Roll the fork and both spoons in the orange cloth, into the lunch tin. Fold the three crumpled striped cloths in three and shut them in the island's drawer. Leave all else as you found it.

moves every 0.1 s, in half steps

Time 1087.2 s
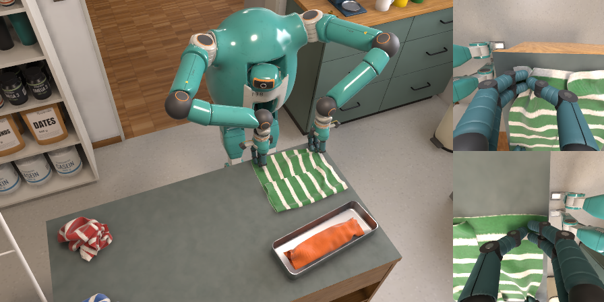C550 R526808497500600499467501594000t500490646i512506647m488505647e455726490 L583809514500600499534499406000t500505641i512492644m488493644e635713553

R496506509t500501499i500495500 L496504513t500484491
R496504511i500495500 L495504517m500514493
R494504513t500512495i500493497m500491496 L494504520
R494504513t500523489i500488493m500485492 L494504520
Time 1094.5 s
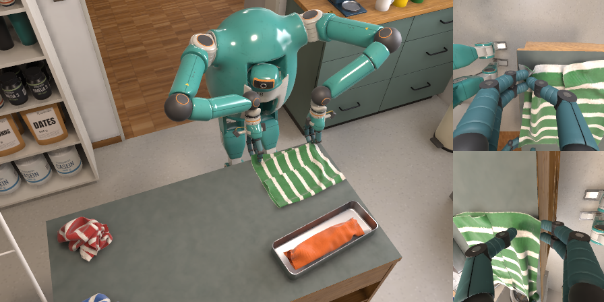C550 R524806503513592463470539587035t500473645i512525647m488525647e454729490 L580804522501600498533497406000t500505642i512492645m488493645e636709555

R501502496505500503500t500505500i500494500m500495500
Rt500506500i500494500m500495500
R502502498504500501500t500506500i500494500m500495500
R502500498504500501500t500505500i500494500m500495500
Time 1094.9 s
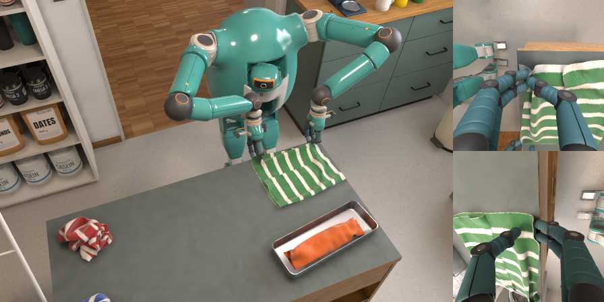C550 R524807503512593466469536588022t500480646i512518647m488519647e454728490 L580804522501600498533497406000t500505642i512492645m488493645e636709555

R502500498504500501500t500506500i500494500m500495500
R502502498504500501500t500506500i500494500m500495500
R499502496504500501500t500506500i500494500m500495500e500490500
R500502498504500501500t500506500i500494500m500495500
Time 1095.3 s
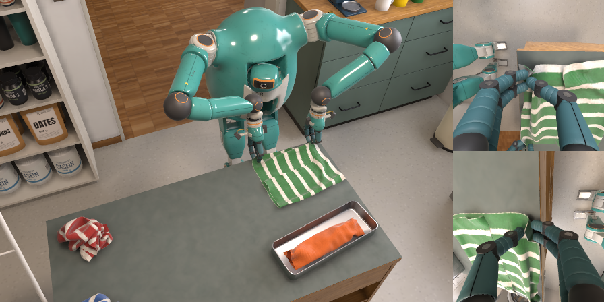C550 R524807502511595469469533589009t500486646i512511647m488513647e454727490 L580804522501600498533497406000t500505642i512492645m488493645e636709555

R502502498504500501500t500506500i500494500m500495500
R502502498504500501500t500506500i500493500m500495500
R500502498505500503500t500506500i500493499m500494500
R500502500505500503500t500506500i500494499m500494500
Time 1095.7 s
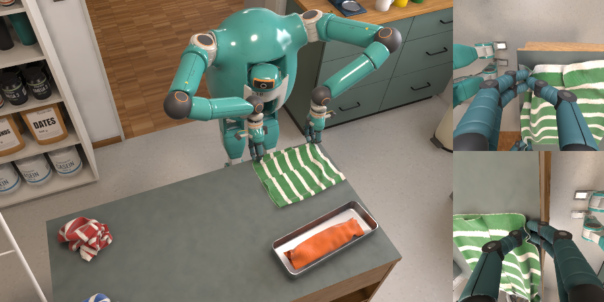C550 R524807502509596473468529590000t500493646i512505648m488508647e454727490 L580804522501600498533497406000t500505642i512492645m488493645e636709555

Rt500506500m500494500
Rt500502499m500493499
Rt500509496i500491496m500493497
Rt500519490i500483492m500485493
Rt500528483i500477487m500479488
Rt500530481i500476486m500478487
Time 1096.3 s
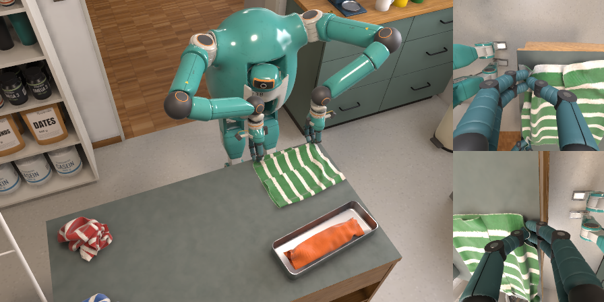C550 R525807502509596474468528591000t500495646i512503647m488504647e454726490 L580804522501600498533497406000t500505642i512492645m488493645e636709555

hold
Rt500528482i500477487m500479488
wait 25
R497500507 L498502502496500499500
R494500513 L497502505493500497500
R493500516 L495504507493500497500
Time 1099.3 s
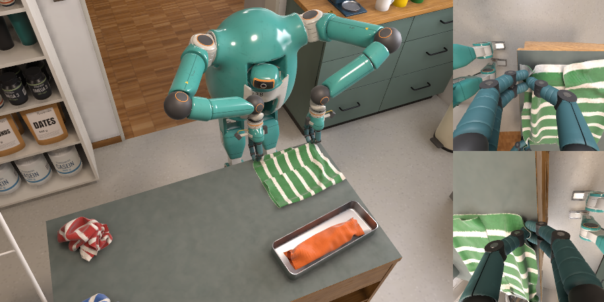C550 R524807503509596474468528591000t500495646i512503647m488504647e454727490 L580804522502600495533495406000t500505642i512492645m488493645e636709555

R493500516 L497504507493500497500
R493500516 L498504509491500498500
R495500515 L497504507491500498500
R495500515 L497504507493500497500
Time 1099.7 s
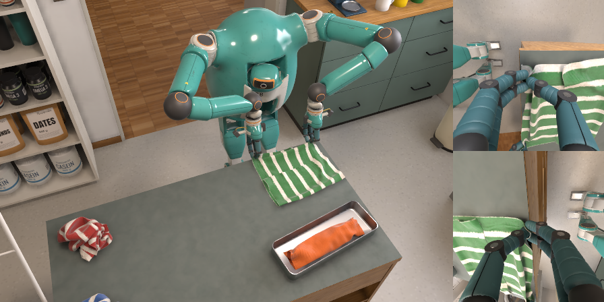C550 R522807507509596474468528591000t500495646i512503647m488504647e454727490 L579805524504599489533488406000t500505642i512492645m488493645e636709555

R493500518 L497504507493500497500
R493500518 L497504507491500498500
R495500515502500500500 L497506507491500498500
R495500515 L497506507493500497500
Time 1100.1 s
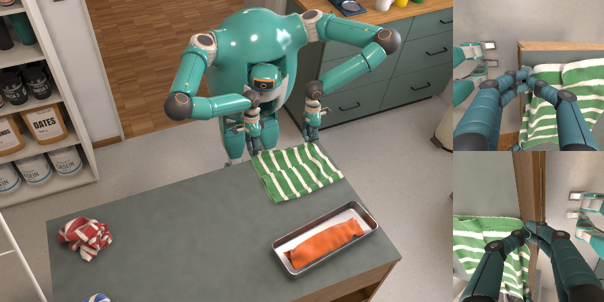C550 R521807510509596474468528591000t500495646i512503647m488504647e454728490 L578806525506598483533482407000t500505642i512492645m488493645e636710554

R493500516 L497504505493498497500e493498493
L499502504
hold
hold
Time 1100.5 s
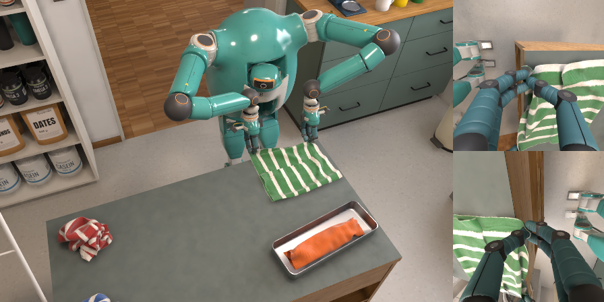C550 R520807512509596474468527591000t500495646i512503647m488504647e454729490 L578807526507598480533479408000t500505642i512492645m488494644e635710554

hold
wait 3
L500498500498502498500t500487492i500512494m500511494
L500498502496502499500t500501499i500500499m500498499
L499498504494500499500t500517503i500486501m500485502
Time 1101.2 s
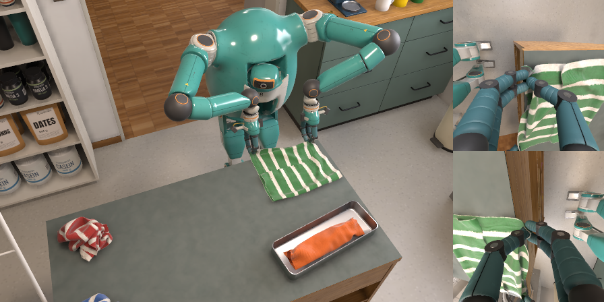C550 R520807512509596474468527591000t500495646i512503647m488504647e454729490 L578807526508597479532477408000t500505642i512492645m488493644e635710554

L499498504493500497500t500522504i500482502m500481502
L498496502t500521503i500483502m500482502
L500496502496500499500t500510501i500491501m500491501
L501496504494500499500
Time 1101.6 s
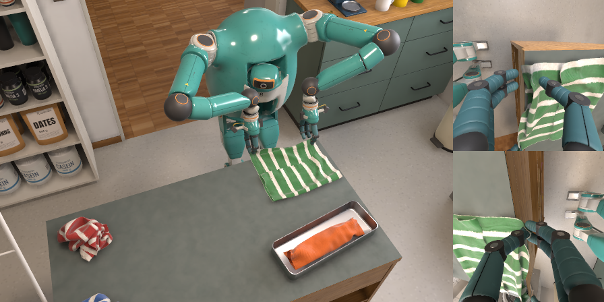C550 R520807512509596474468527591000t500495646i512503647m488504647e454729490 L578806526509596475532473409035t500527645i512475647m488475646e635710554

L501496504493500497500
L501494504493500497500
L501494504495500497500
L500494502496500499500
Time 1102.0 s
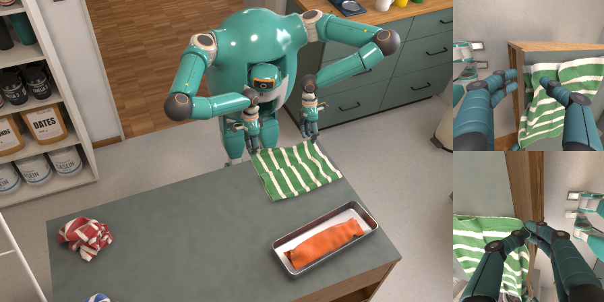C550 R520807512509596474468527591000t500495646i512503647m488504647e454729490 L578805527511595470531469410036t500527645i512474647m488474647e635710553

L498494502494500499500
L501494504493500497500
L501494504
L500496502498500498500
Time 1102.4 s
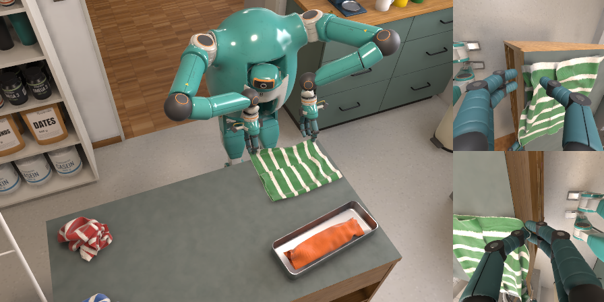C550 R520807512509596474468527591000t500495646i512503647m488504647e454729490 L578803528512594467531465412036t500527645i512474647m488474647e635710553

hold
hold
Le496494499
Le489482496
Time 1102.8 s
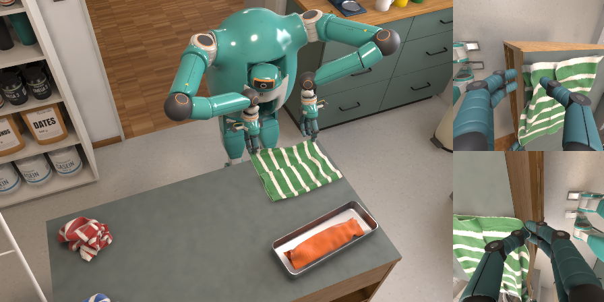C550 R520807512509596474468527591000t500495646i512503647m488504647e454729490 L578803528512593466531464412036t500527645i512474647m488474647e635709553

Le482472493
Le478468492
L502504498498500500500
L503508493496500499500e493498493
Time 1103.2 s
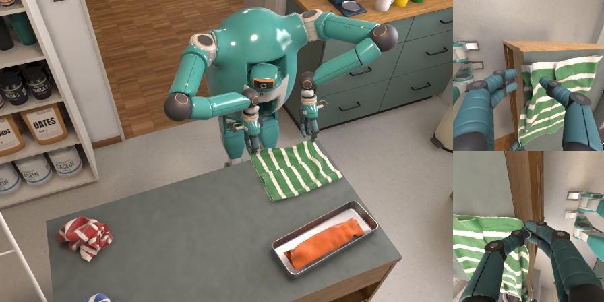C550 R520807512509596474468527591000t500495646i512503647m488504647e454729490 L578803528512593465531463412036t500527645i512474647m488474647e631704552

L503512493496500499500
L503512493496500499500
L501512496493500497500
L502512498493500497500
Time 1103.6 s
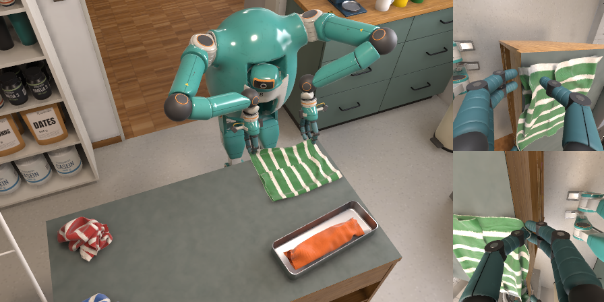C550 R520807512509596474468527591000t500495646i512503647m488504647e454729490 L579806526513591462530460414036t500527645i512474647m488474647e630707550

L500514500493500497500
L500514502491500498500
L499516504491500498500
L497514507489500498500
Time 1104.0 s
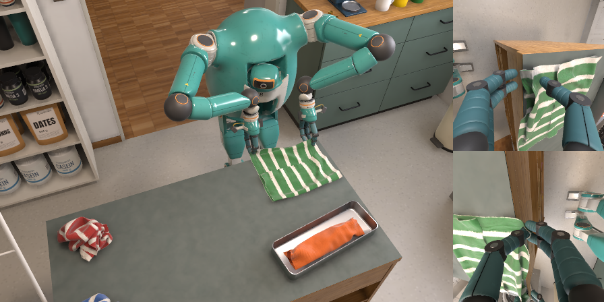C550 R520807512509596474468527591000t500495646i512503647m488504647e454729490 L579809526515589457529454416036t500527645i512474647m488474647e630712548

L498512509491500498500
L498508509493500497500
L496506509493500497500e485514487
L494506511e485512487
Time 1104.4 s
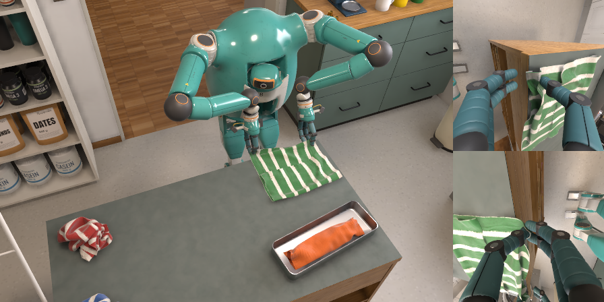C550 R520807512509596474468527591000t500495646i512503647m488504647e454729490 L578811528517586451529449419036t500527645i512474647m488474647e628717546

L474506513494502503500e434472464
L469508518495504505500e342408439
R498500500 L502500512497500496500e283368454
L527496503500494492500e346410485
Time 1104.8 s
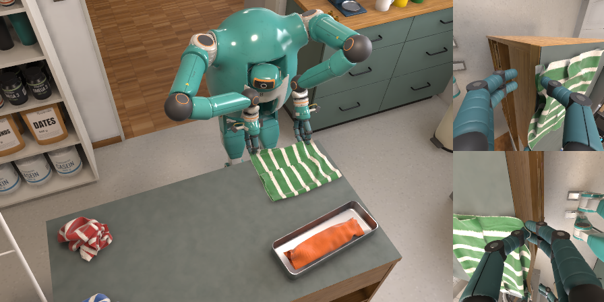C550 R520807512509596474468527591000t500495646i512503647m488504647e454729490 L576812531516584448527445421037t500528645i512474647m488474647e593697536

hold
hold
L502498500
hold
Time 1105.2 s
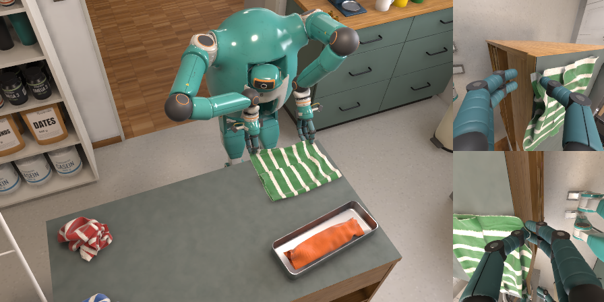C550 R520807512509596474468527591000t500495646i512503647m488504647e454729490 L577812531517584449528446421036t500527645i512474647m488474647e592697536

L498500500
hold
hold
hold
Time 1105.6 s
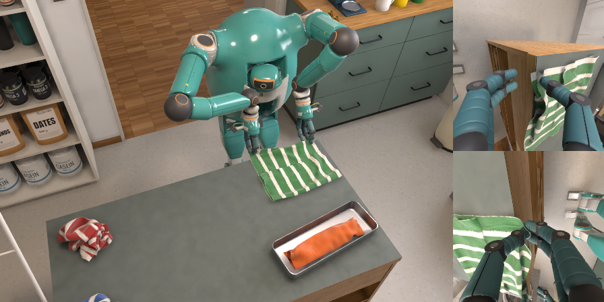C550 R520807512509596474468527591000t500495646i512503647m488504647e454729490 L577812531517584449528446421036t500527645i512474647m488474647e592697536

R500500500
hold
L502500498500500498500
L507500495
L509498492e515500505
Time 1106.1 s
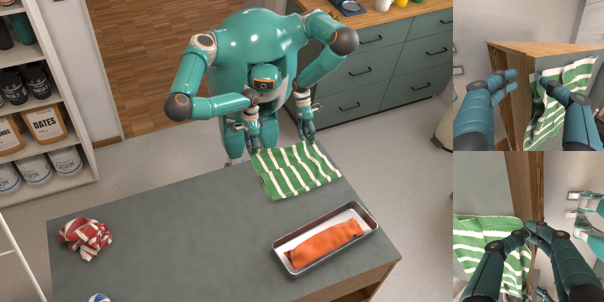C550 R520807512509596474468527591000t500495646i512503647m488504647e454729490 L578812530518584449528446421036t500527645i512474647m488474647e592697536

L507498493e519502504
L504500491498500498500e516504501
L504500489e515506501
L504498489e511502504
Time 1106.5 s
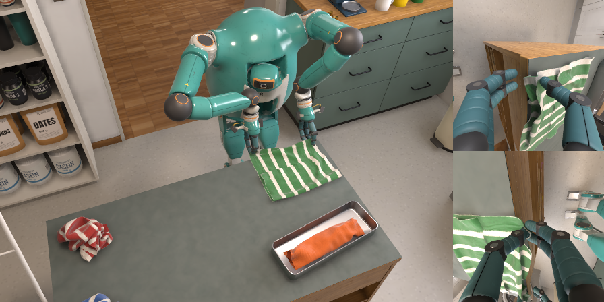C550 R520807512509596474468527591000t500495646i512503647m488504647e454729490 L579811528519583448527444421036t500527645i512474647m488474647e596697537

L504502491498500500500e513506502
L504500489496500499500e514508499
L504500489e513506502
L502500491e508504500
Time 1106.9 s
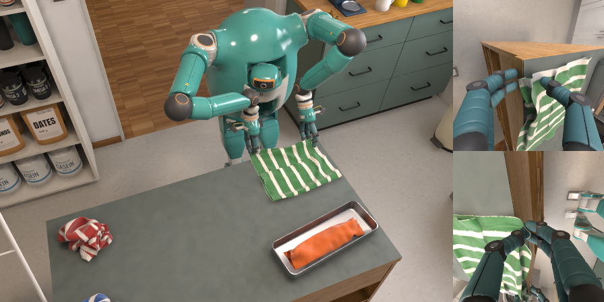C550 R520807512509596474468527591000t500495646i512503647m488504647e454729490 L580811526519582446527443423036t500527645i512474647m488474647e599698537

hold
hold
hold
hold
hold
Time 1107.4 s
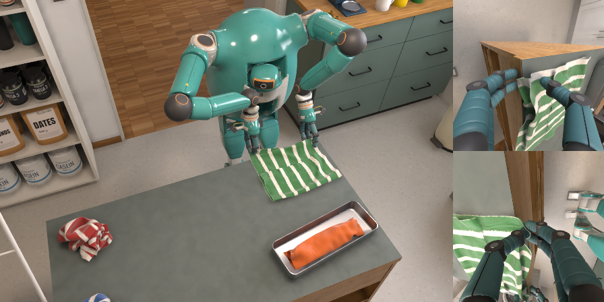C550 R520807512509596474468527591000t500495646i512503647m488504647e454729490 L580811526519582446527443423036t500527645i512474647m488474647e599698537

L500498500
L496494499e509496504
L494490499500500502500e514494508
L496490499e516492507
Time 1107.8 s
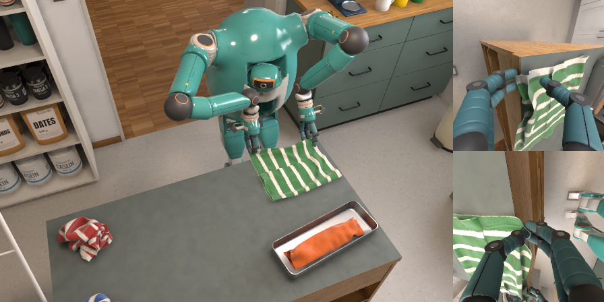C550 R520807512509596474468527591000t500495646i512503647m488504647e454729490 L579810526519582446527443422036t500527645i512474647m488474647e601697538

L498490498502498502500e516492507
L498490498502498502500e518490509
L498488500504500501500e516488511
L500488500504500501500e516486511
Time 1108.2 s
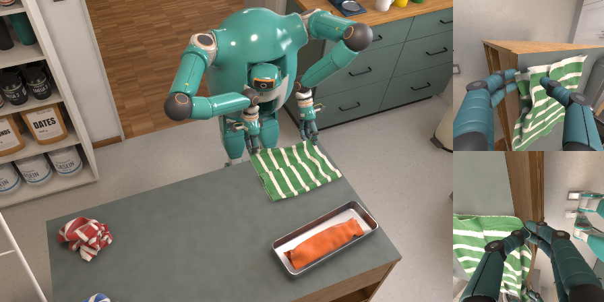C550 R520807512509596474468527591000t500495646i512503647m488504647e454729490 L579807525519584449528445421036t500527645i512474647m488474647e604695540

L500490502505500503500e518486511
L500488502507500503500e519482515
L500488502511500504500e522480520
L498490502511500504500e518480519
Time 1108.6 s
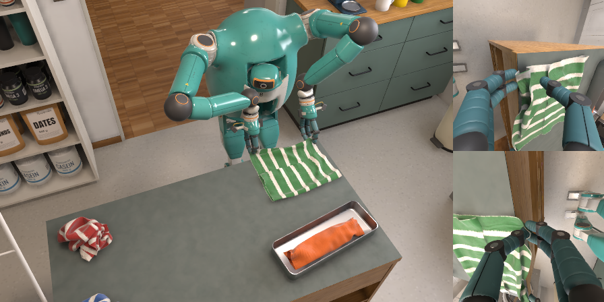C550 R520807512509596474468527591000t500495646i512503647m488504647e454729490 L579805526516587454530451418036t500527645i512474647m488474647e608692543

hold
hold
L500500500
hold
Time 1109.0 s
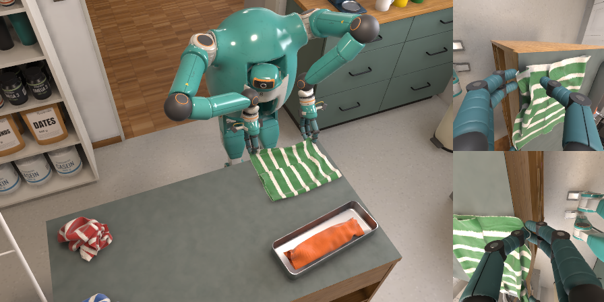C550 R520807512509596474468527591000t500495646i512503647m488504647e454729490 L579805526516588455530452417036t500527645i512474647m488474647e609690544

hold
hold
L500504500507500503500t500496500i500505500m500505500
L500506502511500504500e520500508
L500504502511502504500t500496500i500505500m500505500e524502510
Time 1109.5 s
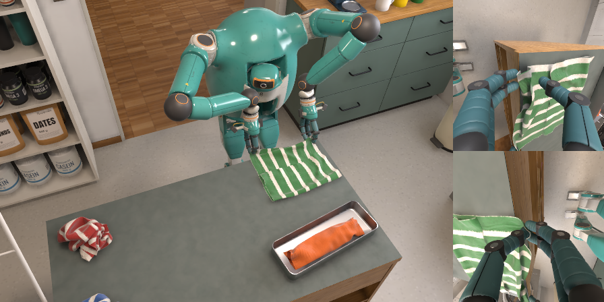C550 R520807512509596474468527591000t500495646i512503647m488504647e454729490 L579805526515590459531456415031t500525645i512477647m488477647e611690545

L501504504511502504500t500496500i500505500m500505500e522502510
L500504502511500504500t500496500i500505500m500505500e518502509
L498504502511500504500t500496500i500505500m500505500e516504507
L498506502509500502500t500496500i500505500m500505500e515506503
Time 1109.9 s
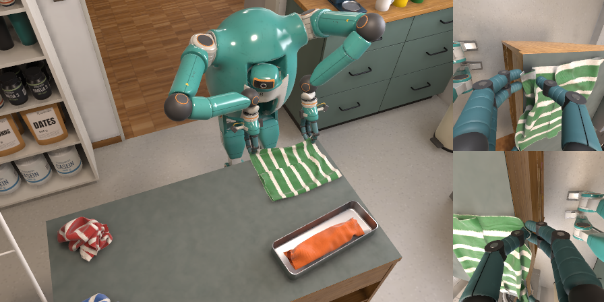C550 R520807512509596474468527591000t500495646i512503647m488504647e454729490 L579806527512593466531464412021t500520645i512482647m488483647e615691547

L499504504509500502500t500496500i500505500m500505500
L499502504509500502500t500496500i500505500m500505500e509502504
L497502505507500503500t500496500i500505500m500505500
L498502502505500503500t500496500i500505500m500505500
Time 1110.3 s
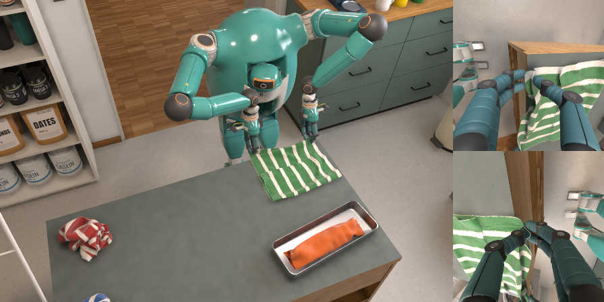C550 R520807512509596474468527591000t500495646i512503647m488504647e454729490 L578807528510595472532470410011t500516645i512488647m488488647e617691548

L500500500t500496500i500505500m500505500
Lt500496500i500506500m500505500
Lt500496500i500506500m500506500
Lt500496501i500506500m500506500
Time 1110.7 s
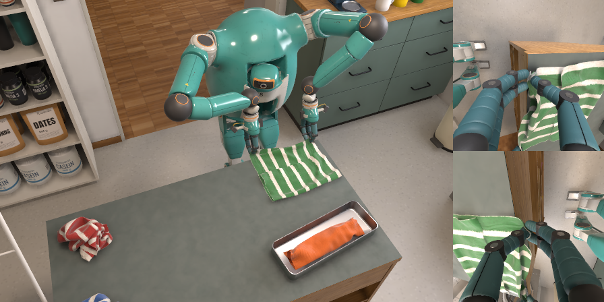C550 R520807512509596474468527591000t500495646i512503647m488504647e454729490 L578807528509596473532471410001t500511645i512494647m488493647e617691548

Lt500495500i500506499m500506499
Lt500494499m500506499
Lt500493497i500506497m500507497
Lt500483491i500514493m500514493
Lt500474485i500521489m500521488
Lt500472483i500523488m500523487
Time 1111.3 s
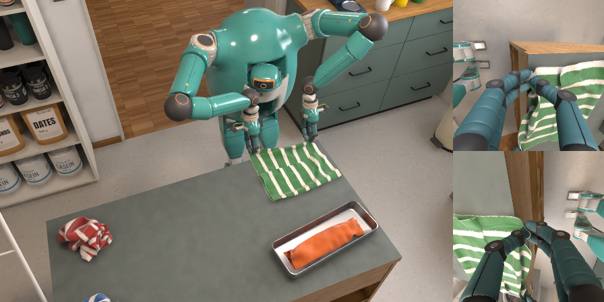C550 R520807512509596474468527591000t500495646i512503647m488504647e454729490 L578807528509596473532471410000t500509646i512497647m488496647e617691548

hold
Li500521488
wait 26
R501484496 L502488498e508494509
R504468489 L501474496502500500500e518486519
R506462487 L503468493504500501500e515478524
